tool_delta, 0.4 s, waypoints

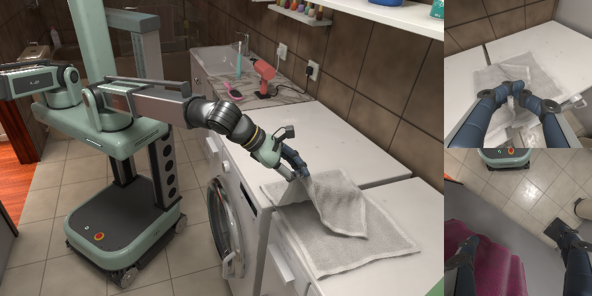R -838 570 580, 0 100 0, 84 0 -54, 126, tips 0 -75 146, 12 74 147, -12 74 147. L 199 465 562, 78 63 -2, -15 15 -98, 0, tips 0 -3 142, 12 2 144, -12 -15 146. Camera 1497, 0 57 82, 100 -1 0

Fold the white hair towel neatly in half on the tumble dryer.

R500500500500500500500 L491396441522486479500t500476482i500519488m500525489
